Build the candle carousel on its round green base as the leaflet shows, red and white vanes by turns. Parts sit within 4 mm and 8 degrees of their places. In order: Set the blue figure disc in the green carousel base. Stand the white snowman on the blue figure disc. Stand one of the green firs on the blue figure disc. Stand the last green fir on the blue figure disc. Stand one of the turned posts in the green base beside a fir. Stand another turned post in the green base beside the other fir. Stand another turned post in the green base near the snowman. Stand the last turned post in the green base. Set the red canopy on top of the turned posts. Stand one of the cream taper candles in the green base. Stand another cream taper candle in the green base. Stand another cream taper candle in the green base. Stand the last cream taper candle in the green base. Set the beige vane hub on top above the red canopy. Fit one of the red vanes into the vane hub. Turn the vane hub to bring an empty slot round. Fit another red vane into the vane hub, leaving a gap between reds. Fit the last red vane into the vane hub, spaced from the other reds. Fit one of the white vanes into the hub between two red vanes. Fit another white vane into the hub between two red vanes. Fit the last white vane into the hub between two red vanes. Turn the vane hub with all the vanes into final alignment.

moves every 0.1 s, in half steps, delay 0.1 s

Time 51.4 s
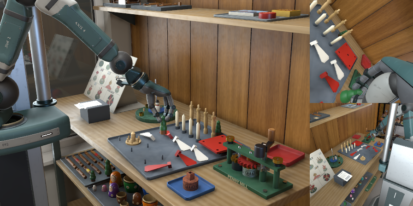C518 R501611558516595475592495539008t515534624i524556626m506556625e401504553

B463500500
B470500500
B478500500
B487500500
B496500501
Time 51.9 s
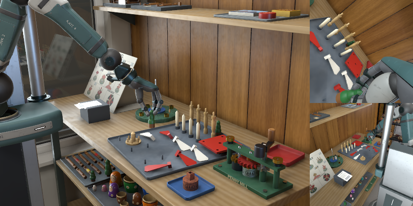C518 R493611570516595475592495539008t515534624i524556626m506556625e393504565

B500500507
B501500518
B500500531
R499498504 B500500543
B500500552
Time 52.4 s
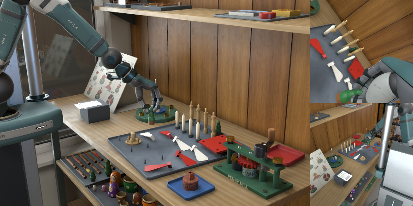C518 R493611581518595476589495546008t515534624i524556626m506556625e394504569

B500500561
B500500568
R498500502 B500500574
B500500578
B500500581
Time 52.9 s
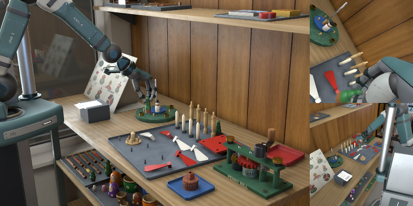C518 R488611616523596482574495567008t515534624i524556626m506556625e395504579

B500500583
R500500500 B500500582
B500500579
B500500574
B500500568
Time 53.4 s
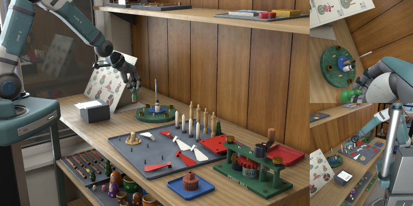C518 R471611653528595489552495585008t515534624i524556626m506556625e392504591

B500500560
B500500551
R501500498 B500500541
B500500530
B500500519
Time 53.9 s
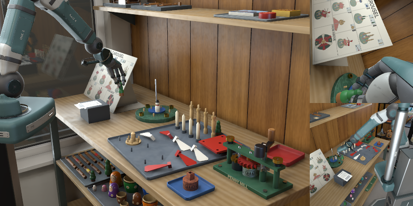C518 R456611672529595494537495593008t515534624i524556626m506556625e389504597

hold
R501500498
hold
hold
hold
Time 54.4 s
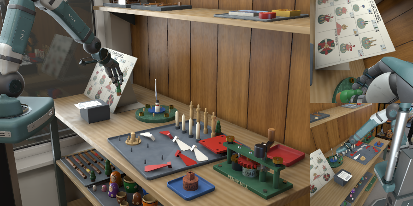C518 R455612673529595494536495593008t515534624i524556626m506556625e389504598

R506490501
R515484506500502500500
R538496515500504500500
R564514526500506500500
R585532533500508500500
R596542538500508500500
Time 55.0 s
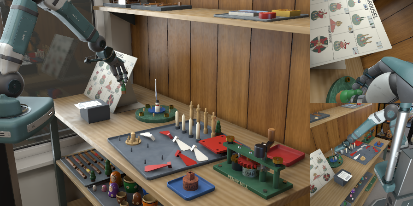C518 R464612677529596493539495592008t515534624i524556626m506556625e396508604

R601546538501508498500t501509498i498493497m501498499
R599548537501508498500i498492497m501497499
R587548533501506498500t502510497
R568548526501504498500
R540544514
